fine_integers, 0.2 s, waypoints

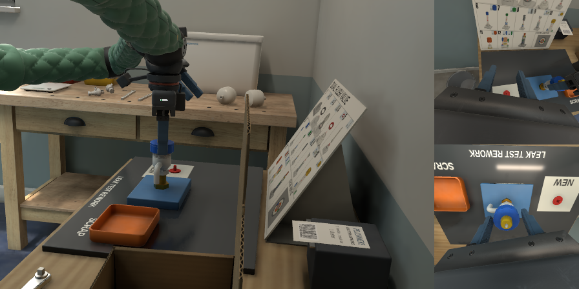R 629 -61 130, 0 0 -100, -6 100 0, 61. L 694 130 212, 66 -36 -66, -48 -88 0, 44. Base. Camera 669 -1022 396, 8 96 -26, 100 -7 5
62935,-6084,12970,875,-31378,31,6107,69431,12978,21177,26027,-6626,11843,4423,0,0,0

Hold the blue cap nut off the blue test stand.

62921,-6078,13021,-4042,-31116,42,4007,69421,12988,21185,26029,-6627,11841,4423,-7,-2,-1
